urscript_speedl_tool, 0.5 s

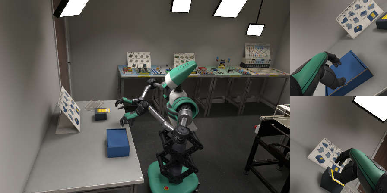R -193 847 1691, -77 61 -20, -59 -79 -15, 26, tips 15 26 124, 24 67 126, 6 67 125, -10 40 66, -21 39 59. L -86 824 1343, -20 98 -3, 97 20 11, 42, tips 15 -18 124, 24 -75 125, 6 -75 125, -10 -40 66, -22 -39 60. Base. Camera 1845, 3 40 92, 100 -7 0

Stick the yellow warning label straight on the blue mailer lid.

speedl(in_tool([-0.001, 0.000, 0.000, 0.00, 0.00, 0.00]), a=5) # right
rq_move(187) # right
set_thumb([0.000, 0.000, 0.000]) # right
set_index([0.000, 0.000, 0.000]) # right
set_middle([0.000, 0.000, 0.000]) # right
set_ring([0.000, 0.000, 0.000]) # right
set_little([0.000, 0.000, 0.000]) # right
speedl(in_tool([0.001, 0.000, 0.000, 0.00, 0.00, 0.00]), a=5) # left
rq_move(144) # left
set_thumb([0.000, 0.000, 0.000]) # left
set_index([0.000, 0.000, 0.000]) # left
set_middle([0.000, 0.000, 0.000]) # left
set_ring([0.000, 0.000, 0.000]) # left
set_little([0.000, 0.000, 0.000]) # left
set_base([0.014, -0.139, -0.056])
